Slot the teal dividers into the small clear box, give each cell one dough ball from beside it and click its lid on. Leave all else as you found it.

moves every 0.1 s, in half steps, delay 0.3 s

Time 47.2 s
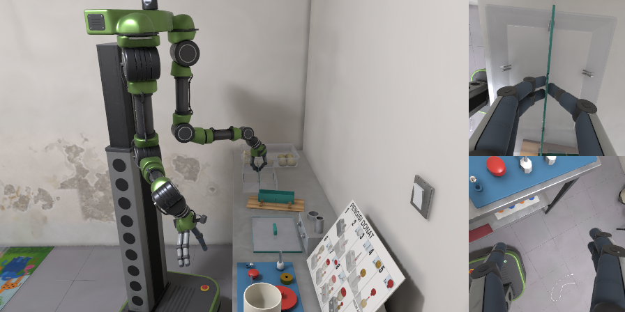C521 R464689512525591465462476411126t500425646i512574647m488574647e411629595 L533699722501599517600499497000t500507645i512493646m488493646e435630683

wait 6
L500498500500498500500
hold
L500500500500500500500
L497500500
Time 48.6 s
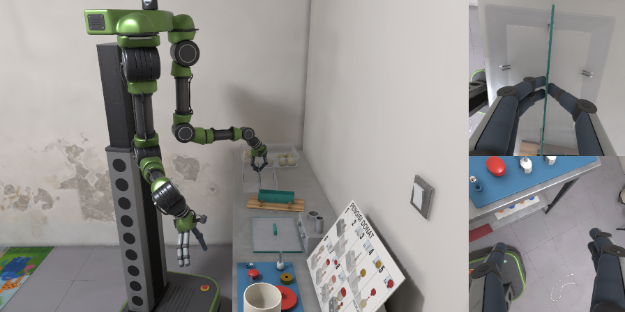C521 R464689512525591465462476411126t500425646i512574647m488574647e411629595 L533699722501598517600499497000t500507645i512492646m488493646e435630683

L499500499503498500500
L499500499
hold
L499502499503500500500
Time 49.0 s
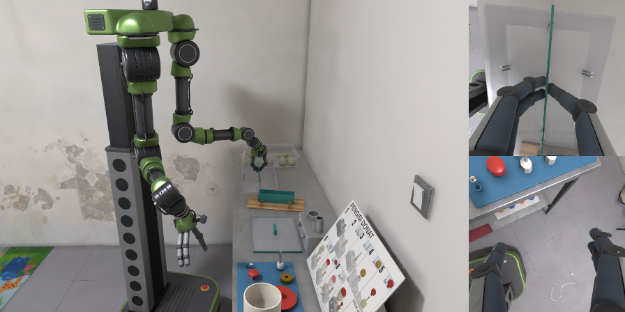C521 R464689512525591465462476411126t500425646i512574647m488574647e411629595 L533699722501598518600499497000t500507645i512492646m488493646e435630683

hold
hold
hold
hold
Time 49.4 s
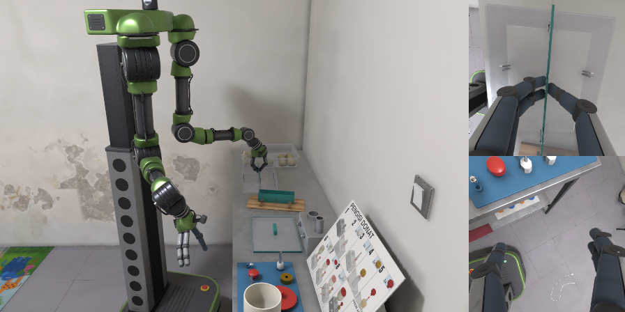C521 R464689512525591465462476411126t500425646i512574647m488574647e411629595 L533700722501598520600499498000t500507645i512492646m488493646e435630683

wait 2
L497510500
L497522500
L497532500
L499532499
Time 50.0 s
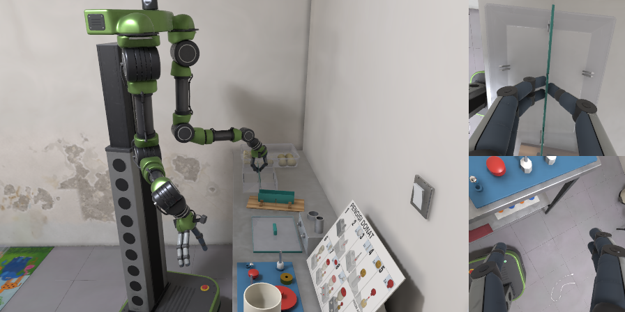C521 R464689512525591465462476411126t500425646i512574647m488574647e411629595 L533700722501598520600499498000t500507645i512492646m488493646e435630683

L499526499499502499500
L499520499
L499512501
L499506501500500500500
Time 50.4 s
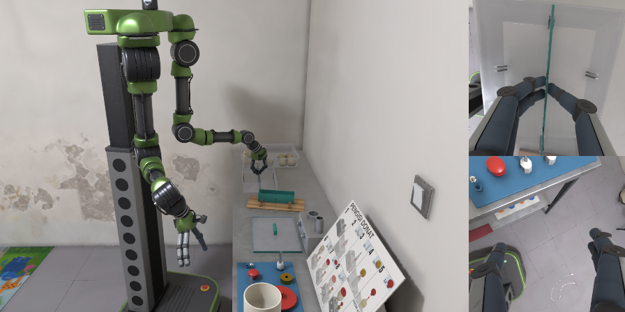C521 R464689512525591465462476411126t500425646i512574647m488574647e411629595 L533705722501598520600499498000t500507645i512492646m488493646e436630683

hold
hold
L499500499
hold
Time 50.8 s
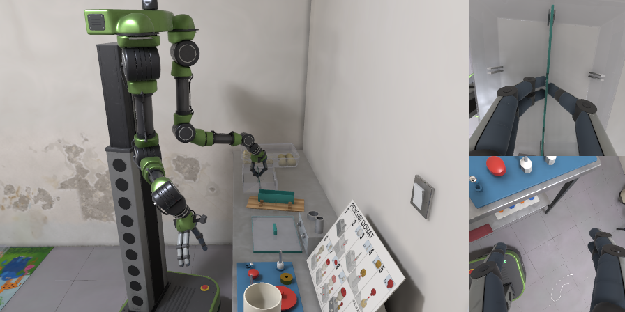C521 R464689512525591465462476411126t500425646i512574647m488574647e411629595 L533707722501598519600499497000t500507645i512492646m488493646e436631684

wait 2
L499500501
Lt500485492i500513494m500513494
Lt500495498i500505498m500505498
Lt500501500i500499500m500499500
Lt500502500i500498500m500498500
Lt500503500i500497500m500497500
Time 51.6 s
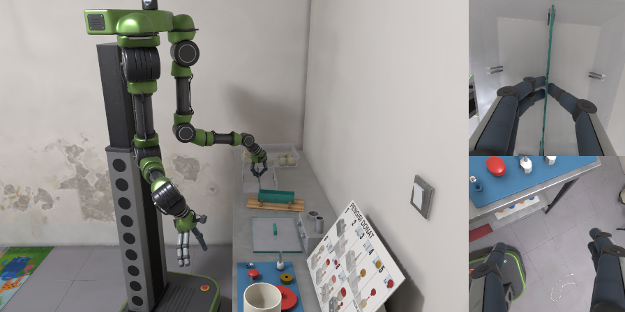C521 R464689512525591465462476411126t500425646i512574647m488574647e411629595 L533707722501598519600499497000t500507645i512492646m488493646e436631684

Lt500503500i500496500m500496500
Lt500510500i500491500m500491500
Lt500508500i500493500m500493500
hold
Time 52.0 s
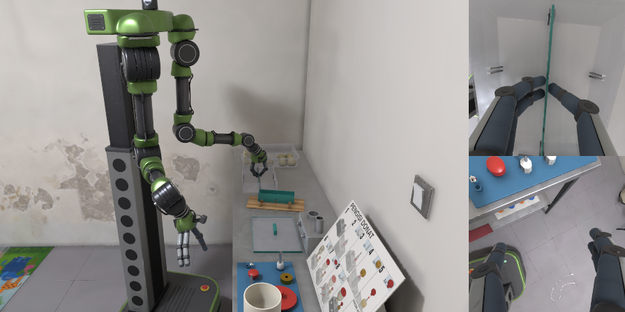C521 R464689512525591465462476411126t500425646i512574647m488574647e411629595 L533707722501598519600499497005t500511646i512489646m488489646e436631684

Lm500498501
hold
L497494500
L497486500
L499470501
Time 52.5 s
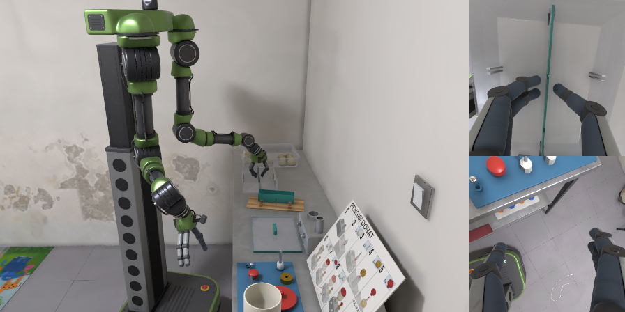C521 R464689512525591465462476411126t500425646i512574647m488574647e411629595 L533707722501598519600499497019t500519646i512482646m488482647e436631684

L499456499
L501434487499510499500
L503422472496522499500
L507434448490542496500
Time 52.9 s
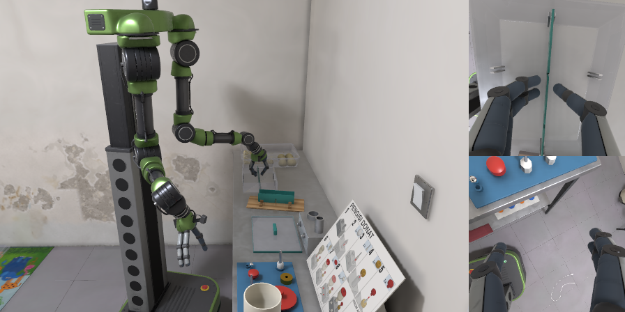C521 R464689512525591465462476411126t500425646i512574647m488574647e411629595 L533704722501598519600499497020t500519646i512482646m488482647e435630683

L511458426489558494500
L513482411489570492500
L514490407490574487500
L513494405491574486500
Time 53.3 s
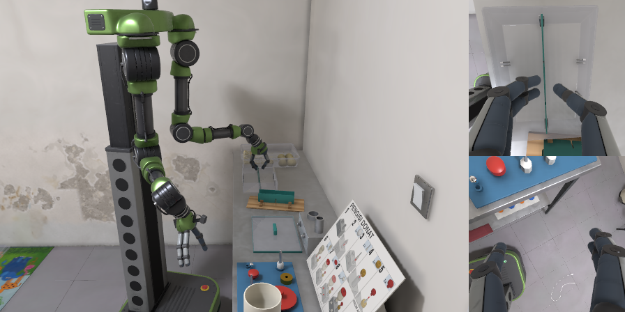C521 R464689512525591465462476411126t500425646i512574647m488574647e411629595 L534693715506599515597497478020t500519646i512482646m488482647e432630682

L514494404494574486500
L511496404499574484500
L511498404503574483500
L508498404507574482500
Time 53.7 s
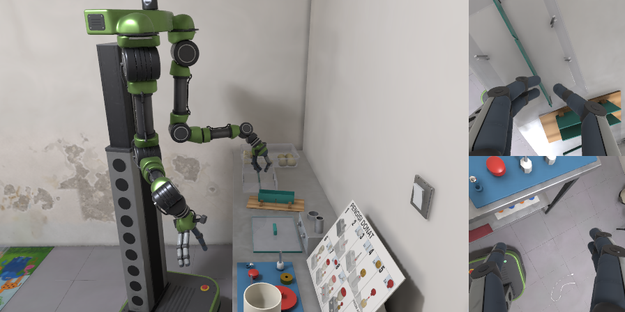C521 R464689512525591465462476411126t500425646i512574647m488574647e411629595 L537692699518598506579489440020t500519646i512482646m488482647e431630683

L507498402511574483500
L507498402516572482500
L506500401520572483500
L504500402523570483500
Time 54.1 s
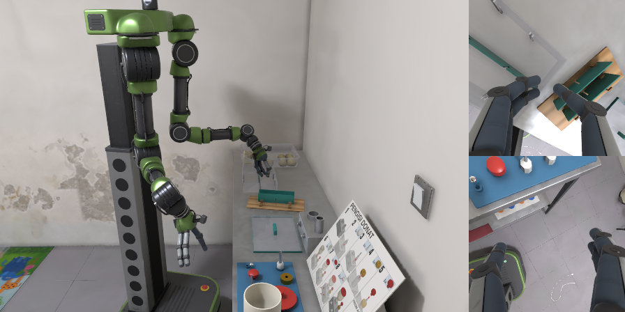C521 R464689512525591465462476411126t500425646i512574647m488574647e411629595 L539691682528596500545486412020t500519646i512482646m488482647e431630684

L503500404524568482500
L503502415523560483500
L504506428518548487500
L503510449513532493500
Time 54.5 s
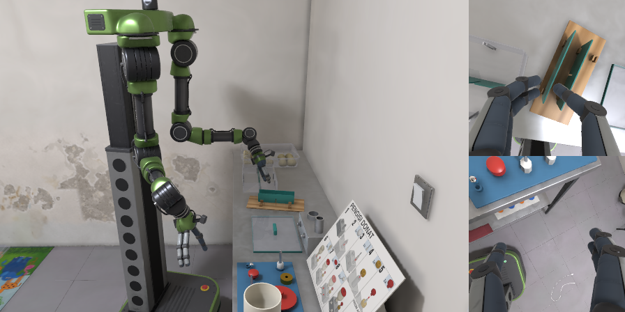C521 R464689512524591465462476411126t500425646i512574647m488574647e411629595 L541691666537593499505496400020t500519646i512482646m488482647e433630686

L500512466507518496500
L499510482
L499508490
hold
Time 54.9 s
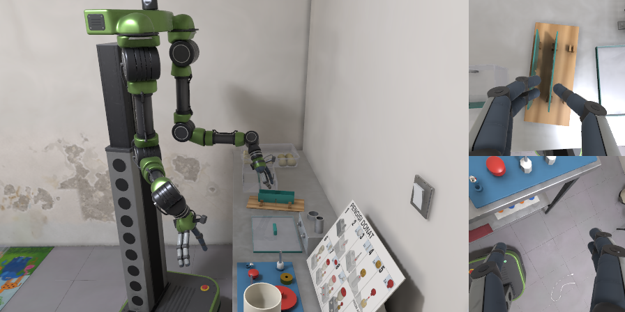C521 R464689511524591465462476411126t500425646i512574647m488574647e411629595 L541693655542591498483506402020t500519646i512482646m488482647e436631687

hold
hold
hold
hold
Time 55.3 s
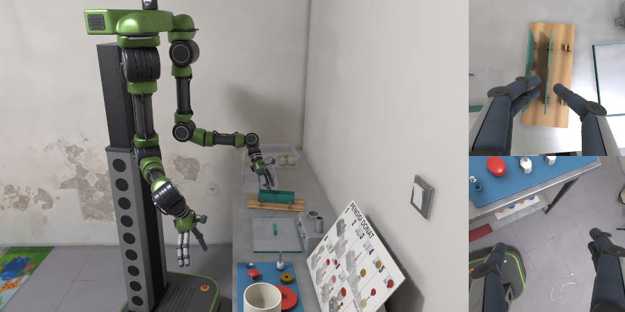C521 R464689511525591465462476410126t500425646i512574647m488574647e411629595 L541694654543590498482506402020t500519646i512482646m488482647e437631687

hold
L500520500
L501542499
L501556499
L500554500
L499542499
L499528499
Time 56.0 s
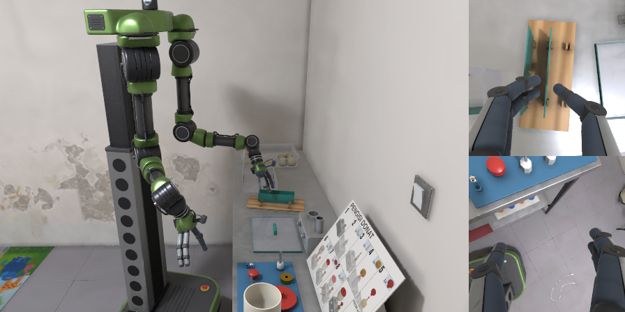C521 R464689512525591465462476410126t500425646i512574647m488574647e411629595 L542699654543590498482506402020t500519646i512482646m488482647e438631687

L499516499
L499508501
L499504501
hold
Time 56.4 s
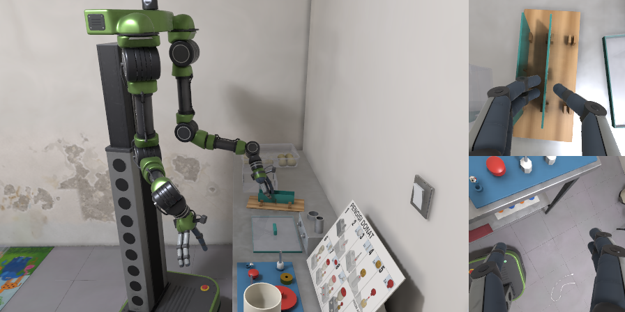C521 R464689512525591465462476410126t500425646i512574647m488574647e411629595 L542705653543590498482506402020t500519646i512482646m488482647e439631686

hold
hold
hold
hold
hold
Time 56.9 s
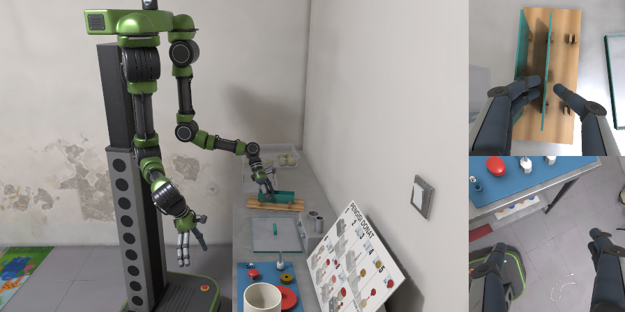C521 R464689512525591465462476410126t500425646i512574647m488574647e411629595 L542706653543590498482506402020t500519646i512482646m488482647e440631686

Lt500495500i500505500m500506500
L497498503
Lt500495500m500506500
Lt500494500i500505500m500506500
Lt500495500i500505500m500506500
Lt500494500i500505500m500506500
Lt500494500i500505500m500505500
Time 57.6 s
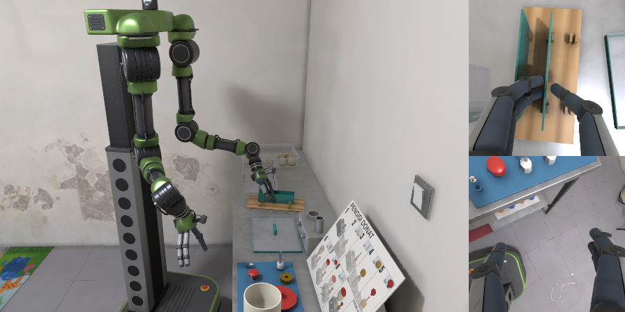C521 R464689512525591465462476410126t500425646i512574647m488574647e411629595 L542706654543590498482506402007t500513646i512487646m488489647e439631686

Lt500499500i500505500m500501499
Lt500495497i500504498m500506497
Lt500486492i500510495m500513494
L499488501t500478487i500515492m500518491
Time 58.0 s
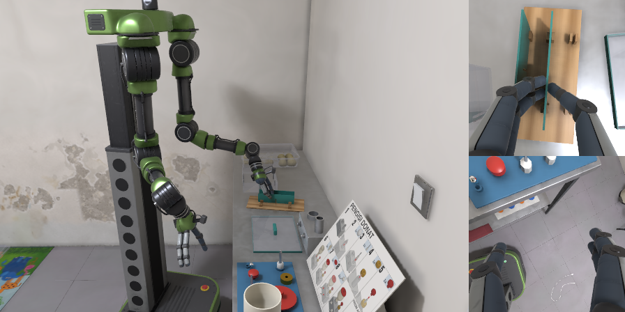C521 R464689512525591465462476411126t500425646i512574647m488574647e411629595 L542706654543590498482506402000t500509647i512491647m488492648e439631686

L500466503t500477487i500516492m500519491
L499436504t500478488
L497408511t500479488m500519491
L490398527500498500500i500517491
